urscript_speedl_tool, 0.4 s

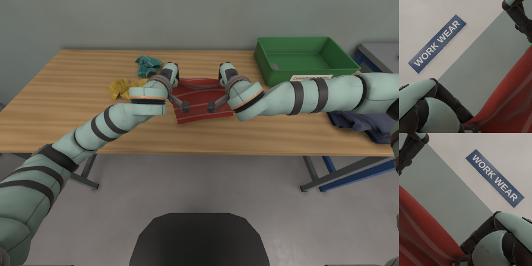R 71 324 422, -8 80 60, -11 -61 79, 1, tips 10 30 106, 14 42 105, 4 43 105. L -75 325 422, 9 80 60, -11 60 -79, 0, tips 12 -27 106, 15 -40 105, 2 -39 106. Base. Head 0 48. Camera 532, 0 84 55, 100 0 0

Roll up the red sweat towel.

speedl(in_tool([-0.003, 0.024, -0.004, -0.02, 0.00, 0.00]), a=5) # right
rq_move(255) # right
set_thumb([0.000, 0.000, 0.000]) # right
set_index([0.000, 0.000, 0.000]) # right
set_middle([0.000, 0.000, 0.000]) # right
speedl(in_tool([-0.001, -0.024, -0.003, 0.01, 0.00, 0.00]), a=5) # left
rq_move(255) # left
set_thumb([0.000, 0.000, 0.000]) # left
set_index([0.000, 0.000, 0.000]) # left
set_middle([0.000, 0.000, 0.000]) # left
set_base([0.000, 0.000, 0.000])
set_head([0.00, 0.00])
